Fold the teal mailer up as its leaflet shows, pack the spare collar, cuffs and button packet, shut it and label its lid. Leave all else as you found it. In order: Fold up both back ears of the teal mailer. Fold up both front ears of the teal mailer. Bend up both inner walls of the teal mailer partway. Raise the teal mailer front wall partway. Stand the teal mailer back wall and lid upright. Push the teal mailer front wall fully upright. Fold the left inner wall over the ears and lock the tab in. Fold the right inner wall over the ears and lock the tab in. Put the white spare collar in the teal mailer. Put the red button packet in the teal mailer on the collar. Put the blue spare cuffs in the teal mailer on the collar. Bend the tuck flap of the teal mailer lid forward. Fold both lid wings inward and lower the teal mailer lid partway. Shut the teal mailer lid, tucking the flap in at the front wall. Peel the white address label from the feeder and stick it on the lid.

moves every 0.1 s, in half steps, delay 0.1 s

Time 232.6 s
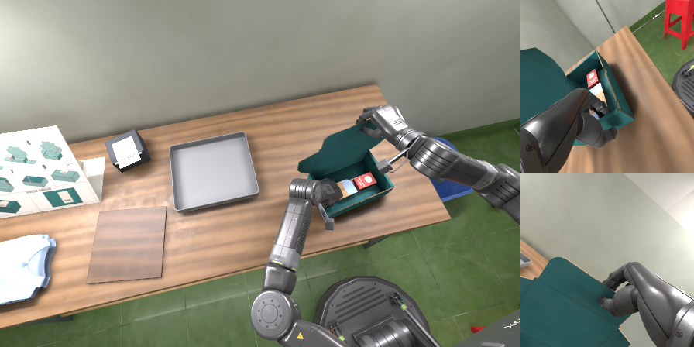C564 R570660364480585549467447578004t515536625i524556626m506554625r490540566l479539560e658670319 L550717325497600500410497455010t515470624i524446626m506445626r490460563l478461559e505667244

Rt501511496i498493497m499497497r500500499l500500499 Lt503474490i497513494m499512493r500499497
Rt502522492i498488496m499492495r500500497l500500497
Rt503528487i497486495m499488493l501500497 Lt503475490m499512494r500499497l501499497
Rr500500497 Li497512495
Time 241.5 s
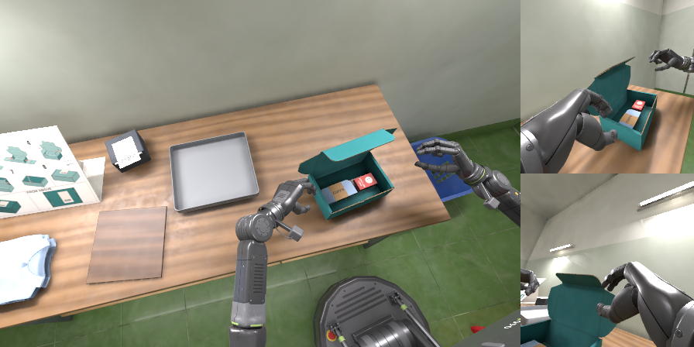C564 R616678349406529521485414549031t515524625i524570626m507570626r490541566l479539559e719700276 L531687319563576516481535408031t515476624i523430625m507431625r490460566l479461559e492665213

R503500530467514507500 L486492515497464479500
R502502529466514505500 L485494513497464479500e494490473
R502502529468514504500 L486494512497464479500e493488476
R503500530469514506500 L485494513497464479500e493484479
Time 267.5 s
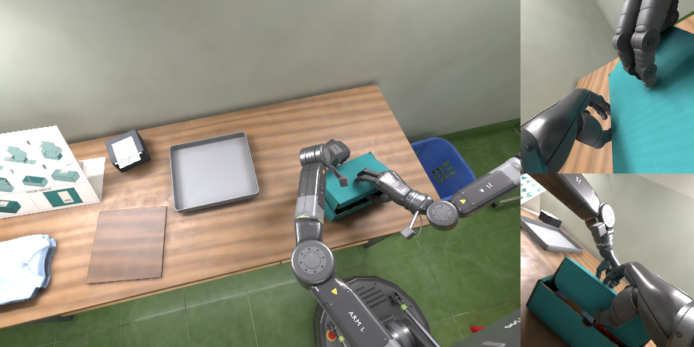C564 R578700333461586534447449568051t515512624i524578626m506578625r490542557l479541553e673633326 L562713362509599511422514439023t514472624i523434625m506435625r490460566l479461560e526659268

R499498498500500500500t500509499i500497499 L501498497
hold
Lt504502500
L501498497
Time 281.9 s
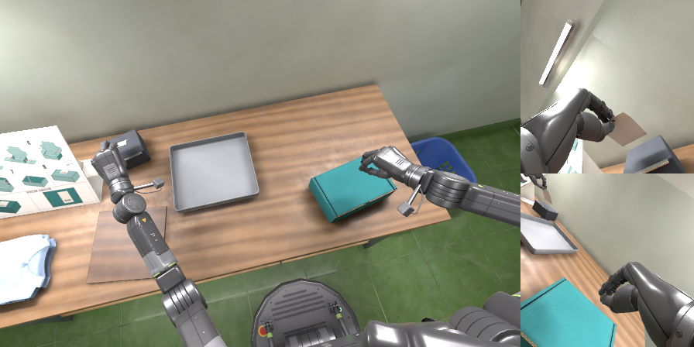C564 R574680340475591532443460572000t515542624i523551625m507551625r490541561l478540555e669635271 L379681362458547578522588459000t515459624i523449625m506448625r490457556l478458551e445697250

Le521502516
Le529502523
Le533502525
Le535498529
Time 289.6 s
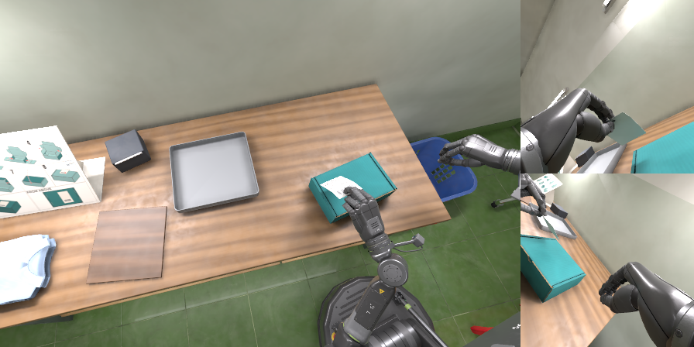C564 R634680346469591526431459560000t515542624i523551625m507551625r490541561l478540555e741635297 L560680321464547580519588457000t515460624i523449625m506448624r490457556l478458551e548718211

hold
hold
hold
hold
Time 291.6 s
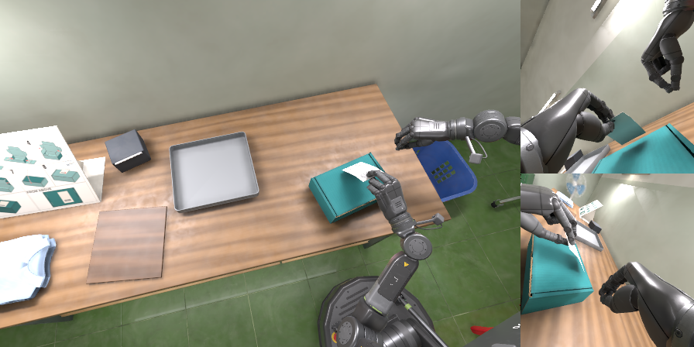C564 R610690365467594510409466525000t515542624i523551625m507551625r490541561l478540555e714637319 L581688337464547580519588457000t515460624i523449625m506448624r490457556l478458551e562718227

R477506492 L497514499
R454510484 L498526497
R438512480 L499536494
R439510482 L502532492
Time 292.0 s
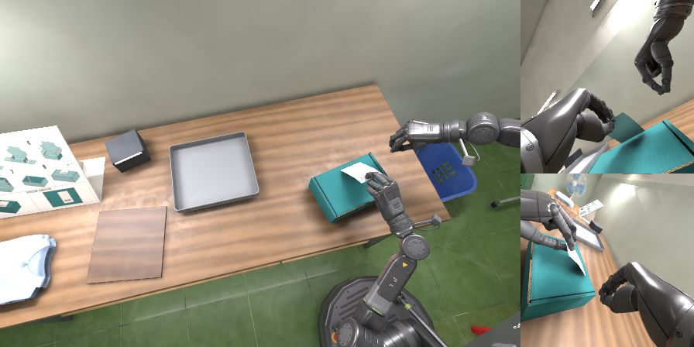C564 R603692363467594509409466525000t515542624i523551625m507551625r490541561l478540555e708636322 L581692337464547580519588457000t515460624i523449625m506448624r490457556l478458551e562719225

R441512481 L505530488
R441512481e447482516 L506528485
R441512481e440478516 L505528484497500499500
R440512483e438470512 L503528485494500497500
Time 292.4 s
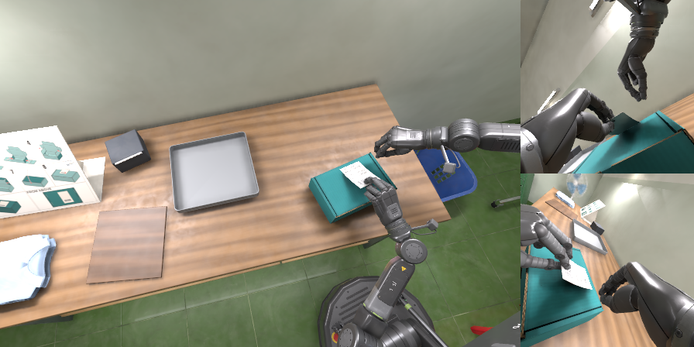C564 R591695359467594509409466526000t515542624i523551625m507551625r490541561l478540555e698632325 L582699335464547580519588457000t515460624i523449625m506448624r490457556l478458551e562720221

R440512483e428468511 L504524486491500496500
R445512483e428464506 L503522489491500496500t501491497m500504498
R463506487e451472502 L503512494
Re479490500
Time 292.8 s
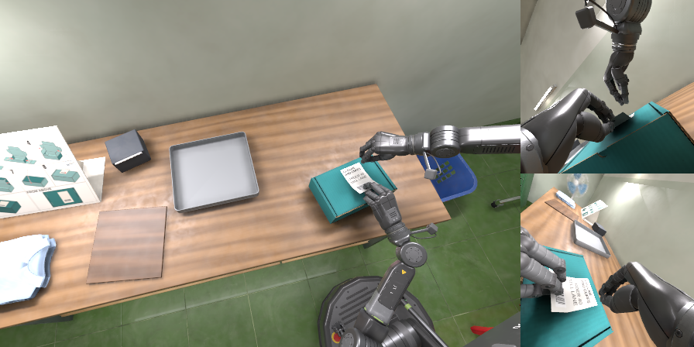C564 R581698356467594510409466525000t515542624i523551625m507551625r490541561l478540555e685626326 L583704333465553577522585452000t515460624i523449625m507448624r490457556l478458551e563720219

Re498500501 L501498497
R502494499e502498499
Re500500500
Re500500500 L499498498
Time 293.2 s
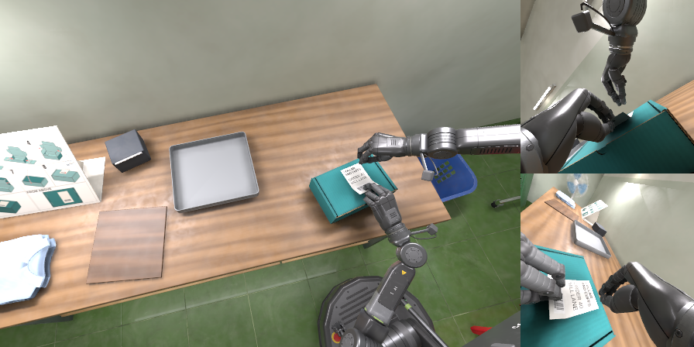C564 R581698357467594510410466526000t515542624i523551625m507551625r490541561l478540555e685626326 L583704333465553578522585452000t515460624i523449625m507448624r490457556l478458551e563720219

Re500500500
Re500500500
R489504492
R471518484498498501500e437464494 Le502500499
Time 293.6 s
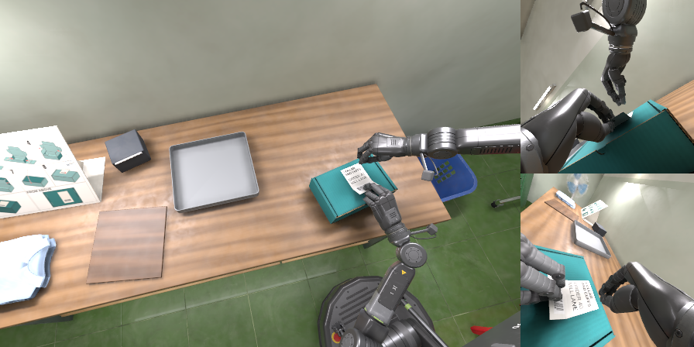C564 R580698356467594509410466526000t515542624i523551625m507551625r490541561l478540555e684625326 L583704333465553577521585452000t515460624i523449625m507448624r490457556l478458551e563721219

R460528481500498500500e413458489
R465530487e425480494
R480528493e458502499
R494528497500502500500e483516503
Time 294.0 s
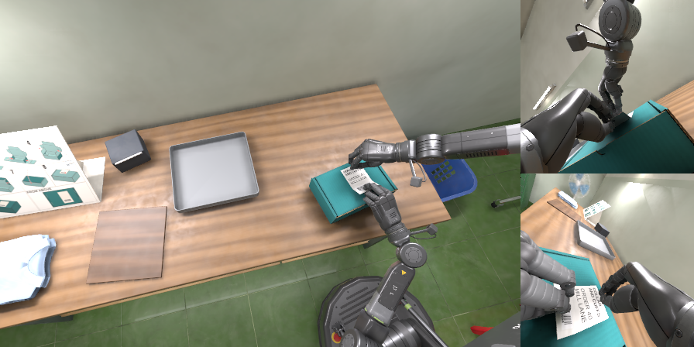C564 R574704354467594509409466525000t515542624i523551625m507551625r490541561l478540555e670620325 L583704333465553577522585452000t515460624i523449625m507448624r490457556l478458551e564721219

R499524498e495516503
R501528497t500505498i500497499e494524506
R501530497t501507497i499495498m499496498r499501498l500500499
R501530497t501506498r500500497l500501498
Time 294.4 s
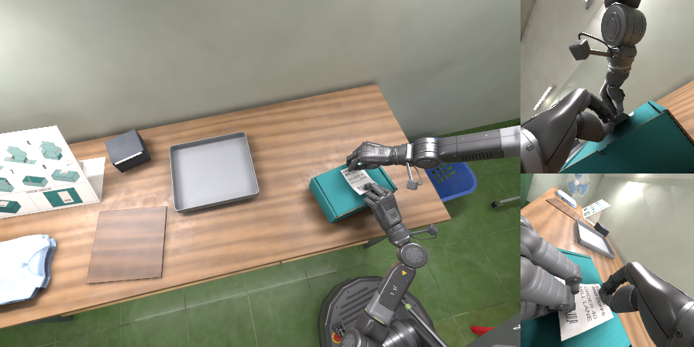C564 R574706354466594510410465525000t515546623i524552626m507553625r490541561l478540555e670622325 L583703333465552578521585452000t515460624i523449625m507448624r490457556l478458551e564721219

Rr500500497
Rr500501497l501501498
Rl500501498
Lt502492498i499504499m499503499
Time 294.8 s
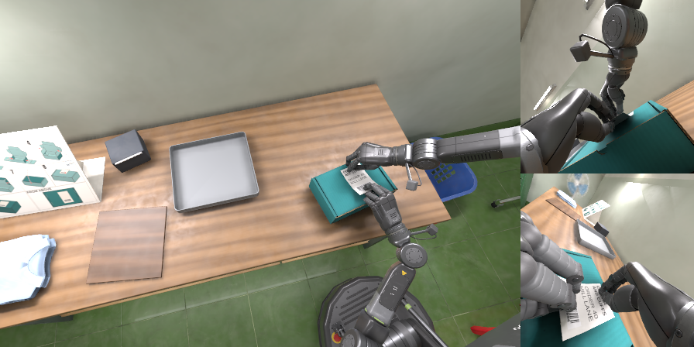C564 R573707354466593510410464525000t515549622i525553626m506552625r490542557l478542552e670623325 L583704333465552578521585452000t515460624i524449625m507448624r490457556l478458551e564721219

Rr500501499 L498496501t501497499i500502499m500501499
L498494501t500501500i500499500m500499500
L497494504499500498500
L497494504t500502500i500498500m500498500
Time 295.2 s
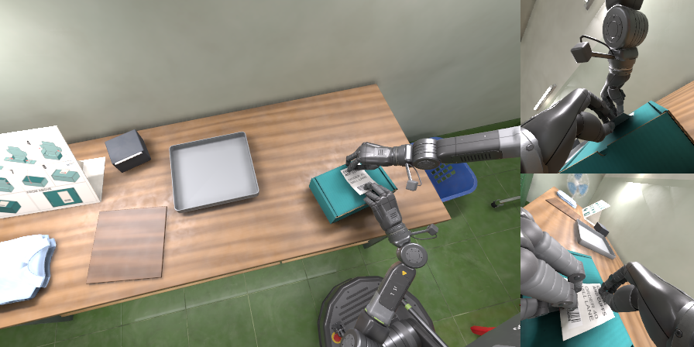C564 R573707354466593510410464525000t515549622i525553626m506552625r490543556l478542551e670623325 L583703333465553578522585452000t515461624i524448625m507447625r490457556l478458551e564721219

L497494504t500503500i500497500m500497500
L497494504t500506500i500493500m500493500r500501501l500500501
L496492505t500513500i500487500m500488500r500502503l501502503
L496492505t501518500i500486500m500486501r500503505l501503504
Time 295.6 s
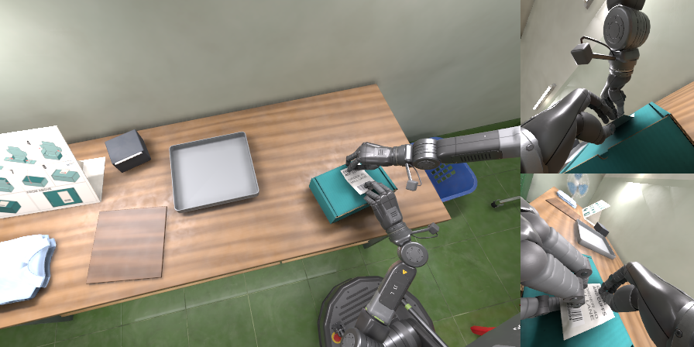C564 R573707354466593510410464525000t515549622i525553626m506552625r490543556l478542551e670623325 L583702333465553577522585452012t515467624i524441625m507441624r490458557l478459552e564720220

L497494502t501517500i500489500r500502506l501502505
L498494501t501513499l500501504
L503494494t500508499l500500503
L506496485r500500502
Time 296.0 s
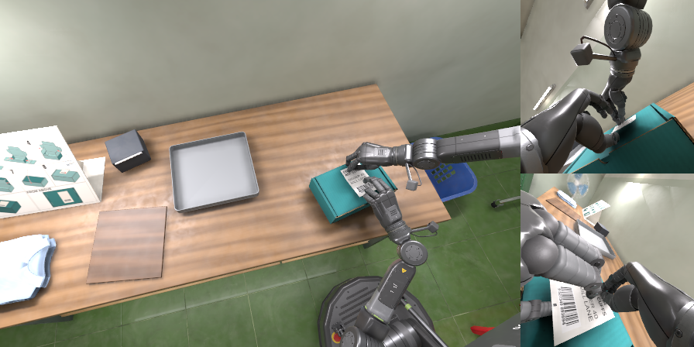C564 R573707354466593510410464525000t516549622i525553626m506552625r490543556l478542551e670623325 L582701334465553577522585452038t516483624i524430625m507431625r490460563l478461558e564720221

L511498478t499503500r500500502l501500502
L510498476t499497501r500500502
L507498480t500491501r500500502
Rt500501500 L505498484t500491501
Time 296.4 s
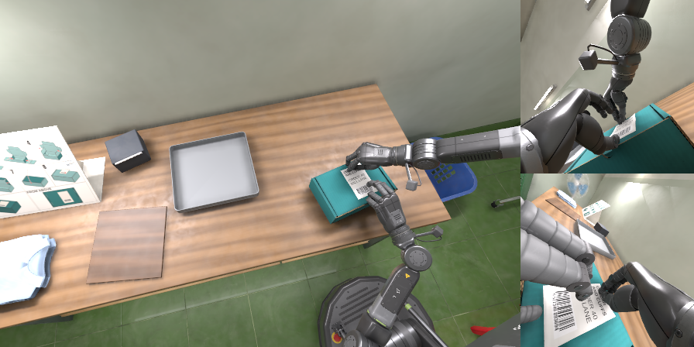C564 R573707354466593510410464525000t516549622i525553626m506552624r490543556l478542551e670623325 L585700329465553578522585452038t515483624i524430625m507430625r490460565l479461559e565721217

L506500483
L506502483
L503500489
hold
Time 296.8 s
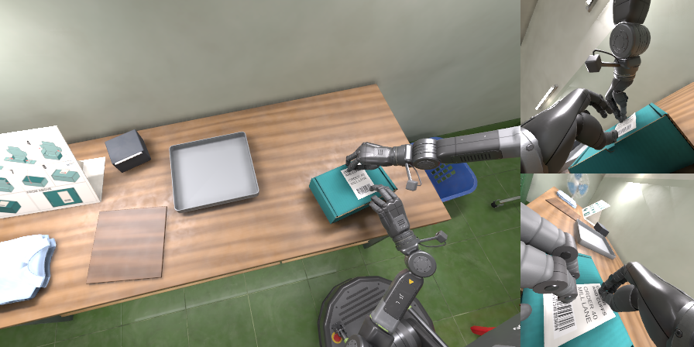C564 R573707354466593510410464525000t516549622i525553626m506552625r490543556l478542551e670623325 L586700326465553577522585452032t515477625i524430625m507430625r490460566l479461560e565722215

L498500501
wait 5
L497502504
hold
hold
hold
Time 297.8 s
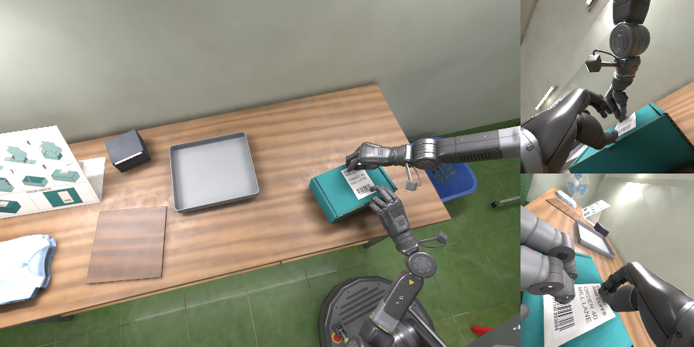C564 R573707354466593510410464525000t516549622i525553626m506552625r490543556l478542551e670623325 L586701326465553577522585452032t515477625i524430625m507430625r490460566l479461560e565722215

L498502476t500495500i500505500m500505500e487500482
R502520499e500518504 L497506454
Re503520505 L494514444t500495500i500505500m500506500
R502518499 L493522451t500495500i500505500m500506500
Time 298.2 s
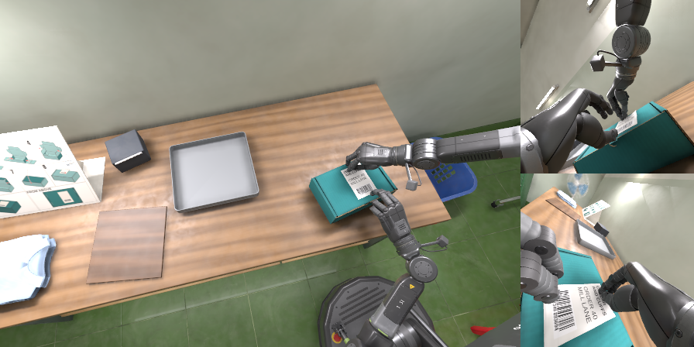C564 R573707354466593510410464525000t516549622i525553626m506552625r490543556l478542551e670624326 L586701320465553577522585452023t515473625i524434625m507435625r490460566l479461560e563722209

L489536469t500495500i500505500m500506500
R502516499 L488542486t500495500i500505500m500506500
R503514501 L486546499t499495500i500505500m500506500
L486540508t499495500i500505500m500506500
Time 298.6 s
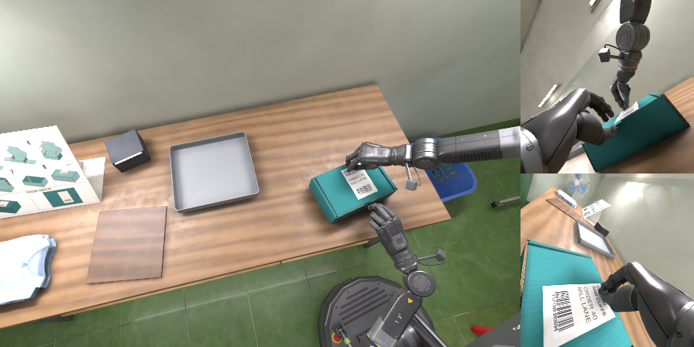C564 R573706354466594510410465525000t516549622i525553626m506552625r490543556l478542551e671624326 L584708315465553578522585452011t516467625i524440625m507442626r490460566l479461560e560722203

R503512501 L485528518t500495500i500505500m500506500
R503512498 L486516524t500494500i500506500m500505500
R508510486 Lt500494500i500506500
R513510474e488472491 L497502506t500498499i500501499m499502499
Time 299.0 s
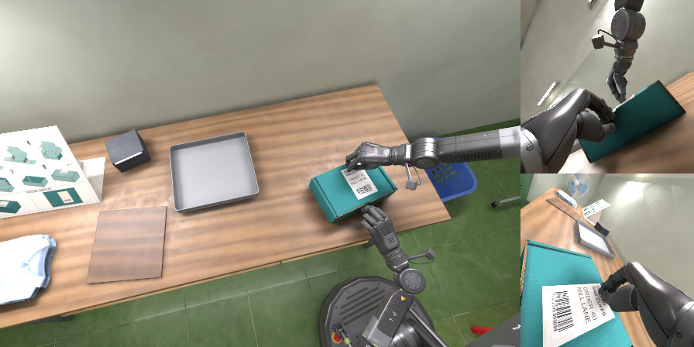C564 R573706354466594510410465526000t516548622i525553626m506552625r490543556l478542551e670623325 L582713318465553578522585452000t515461625i524448625m507448626r490460566l479461560e559722204

R517510465e491472492 Lt501493497i500502499m499503498r500500499l500500499
R518510462e497482495 Lt501494498i500501500r500500497l500500498
R517510461499500498500e502482495 Lt501491497i499503499m500504498l500500497
R517510461e500486496 Lt500496499i500501500m500502499r500500497
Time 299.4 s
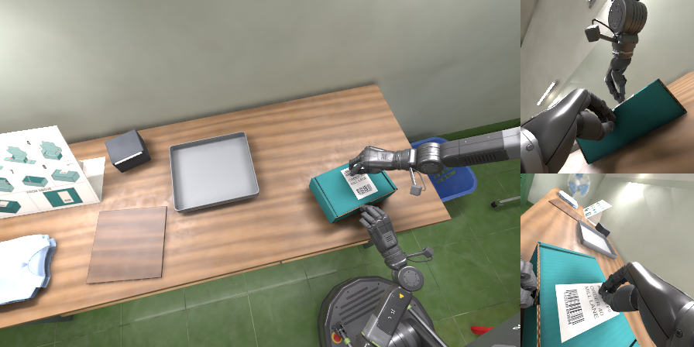C564 R576707348466594510410465526000t515548622i524552626m506553625r490543556l478542551e669617324 L581714318465553577522585452000t515459624i524450625m506450625r490460564l479461558e559722204

R517510461e505490497 Lr500500497l501499498
R517510461e509496500 Lr500499498
R517508461e513494499 Ll500499499
R517508461e509498500 Ll500499499
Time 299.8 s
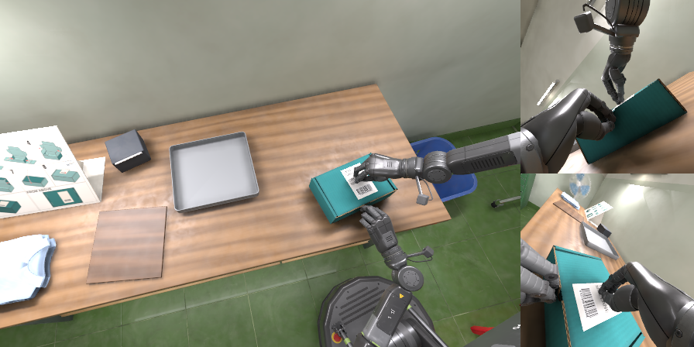C564 R579707342466594510410465526000t515548622i524552626m506553625r490543556l478542551e671615323 L581713318465553577522585452000t515459624i524450625m506450625r490460561l479460556e559722204

R517508461e512500500
R517508461e512500500
R516508459e514500501
R515506462e512500500
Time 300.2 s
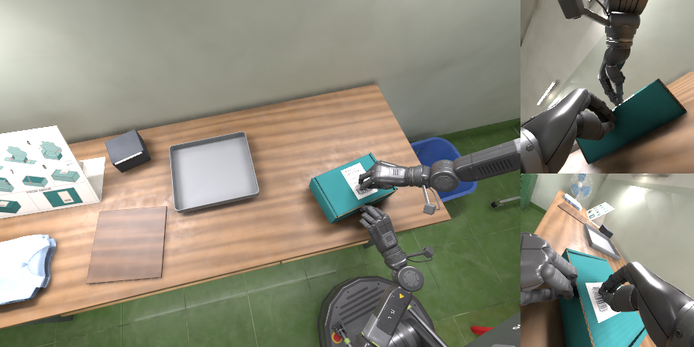C564 R582707335466594511410465526000t515548622i524552626m506553625r490543556l478542551e673614323 L581714318465553577522585452000t515459624i524450625m506450625r490459561l479459555e559722204

R511506471e510502501
R506502483e507500501 L499496498
R503484489e509484495 L499482487
R507462496m500496498e516470488 L497464474
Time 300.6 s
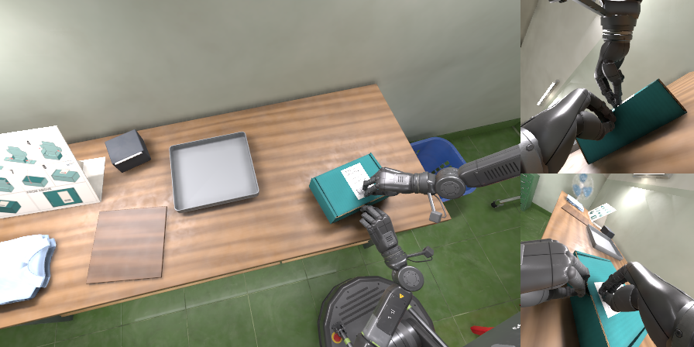C564 R584707331467594510410465526000t515548622i524552626m506552625r490543556l478542551e675613322 L581713318465553577522585452000t515459624i524450625m506450625r490459561l479459555e559722204

R526446513t500494501i500502500m501504500r500499501l501499501e548470487 L480444468500502500500
R550448527t500479502i502516501m501517501r500498506l501497503e578484488 L458434471i499500500m500501500
R570456539t500470502i502527501m500521501r500499506l501497506e601496487 L432432477496506500500t500503500i501493501m500494501r500500501l500501501e430480486
R579462543t500472501i499524500m500522500r500499504l500499504e608508485 L412436478492512498500t500517501i501484501m501480501r500500502l500500502e400466485
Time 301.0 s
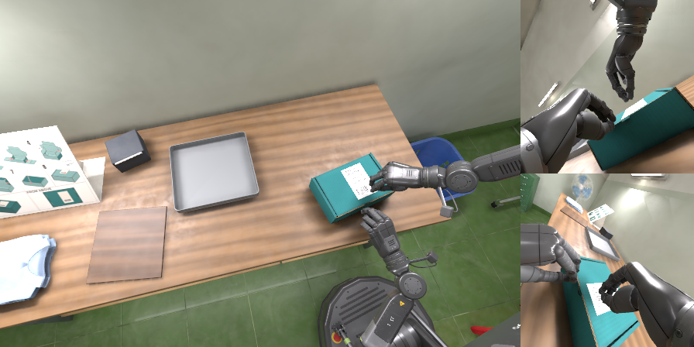C564 R591698334467594510410466526009t515536624i525560626m507561625r490541560l479540553e688608320 L576702312466553578522585451000t515459624i524449625m506450625r490459561l479459555e552720200

R580466544i498515499m500515500r500500502l500500502e610518479 L396446478487520498500t500527501i502477501m501476501r500502503l500500503e366442474
R578468545r500500502l500500502 L387456479485524497500t500524500i500477500m500478500r500501503l500500502e347416465
R578468545l501499503 L384460481484528495500i499484499m499486499r500500502l500500502e339384455
R581468546r500500502e601548468 L379460481481528495500t500506499r500500502e345354445
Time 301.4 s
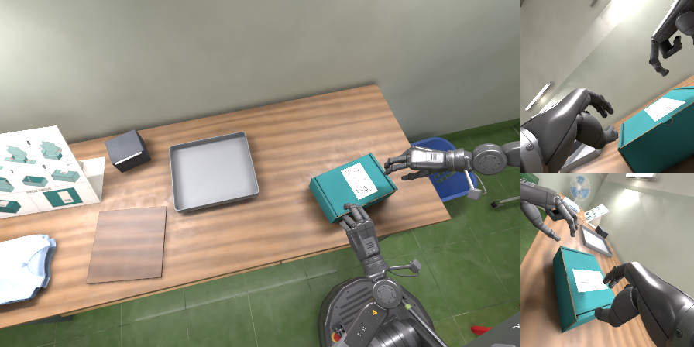C564 R607691344467594510410465526051t515514624i524580626m507580626r490541563l478539557e710613315 L556693308478561576515579441044t515483625i525425626m507425626r490461564l478460558e523704194

R581468546e599566467 L382460482481528495500r500500502l500501501e368334437
R578470545r500499501e587574467 L389460482482526496500m500499500r500500501e398330438
R553480530r500499501 L429474487489516497500l501501501e444384458
L468488493e480450481
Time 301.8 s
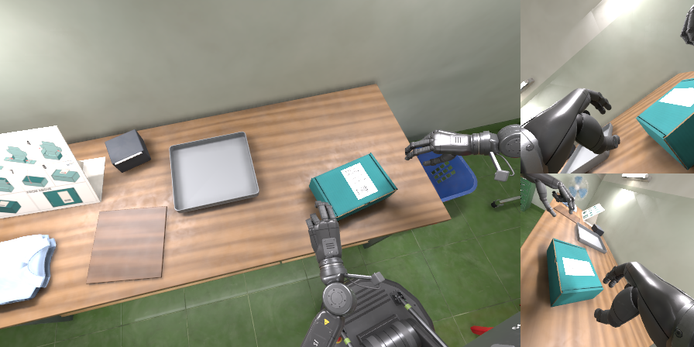C564 R622685353467594510410466526052t515513624i524580626m507580626r490541565l479539559e726625309 L534685305494570571505571430052t515487624i524420625m506420625r490460566l478461559e503674182

L496500497499502498500
hold
hold
hold
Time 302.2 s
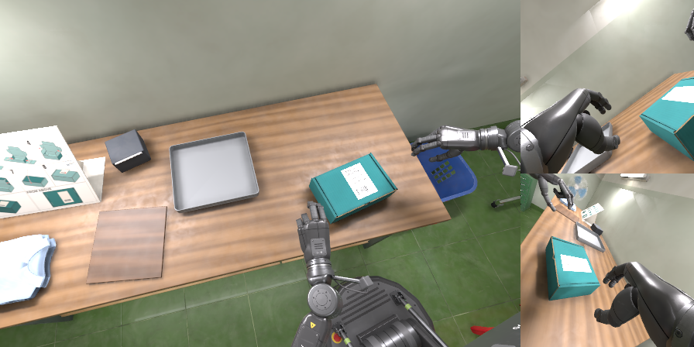C564 R623685353467594510410466526052t515513624i524580626m507580626r490540566l479539559e727625309 L533685304496571571505571430052t515487624i524420625m506420625r490460566l479461560e502673182

hold
hold
L503500498
hold
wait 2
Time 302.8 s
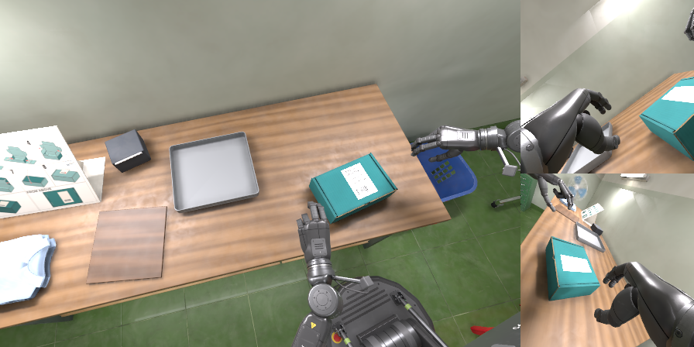C564 R623685353467594509410466526052t515513624i524580626m507580626r490540566l479539559e726625309 L533685304495571571505571430052t515487624i524420625m506420625r490460566l479461560e502673182

L499498498
hold
hold
hold
hold
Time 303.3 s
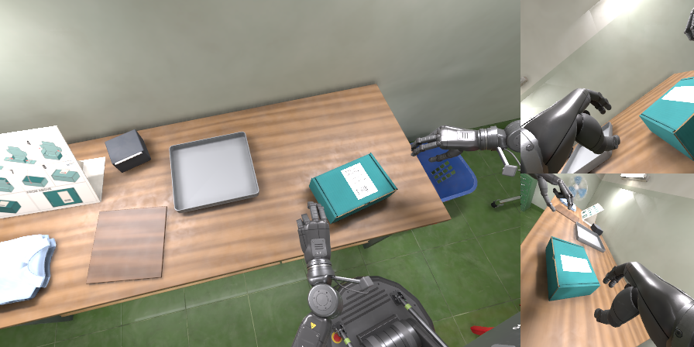C564 R623685353467594509410466526052t515513624i524580626m507580626r490540566l479539559e726625309 L533685304495571571505571430052t515487624i524420625m506420625r490460566l479461560e502673181

hold
hold
hold
hold
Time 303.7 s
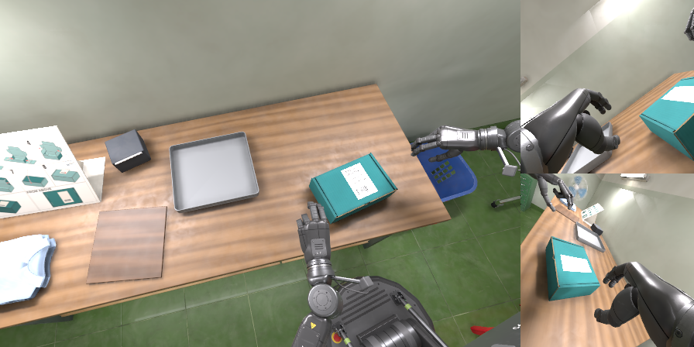C564 R623685353467594509410466526052t515513624i524580626m507580626r490540566l479539559e726625309 L533685304495571571505571430052t515487624i524420625m506420625r490460566l479461560e502673181

hold
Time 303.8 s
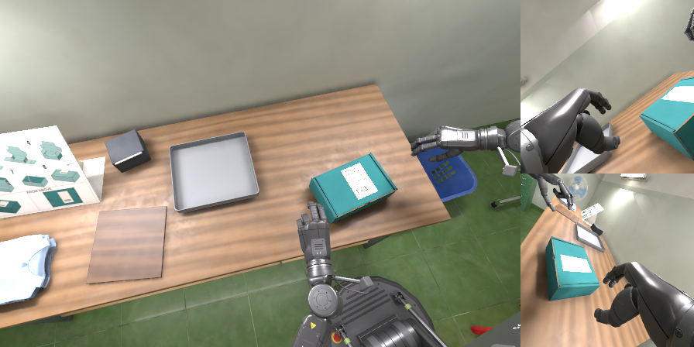C564 R623685353467594509410466526052t515513624i524580626m507580626r490540566l479539559e726625309 L533685304495571571505571430052t515487624i524420625m506420625r490460566l479461560e502673181

L502498499
done
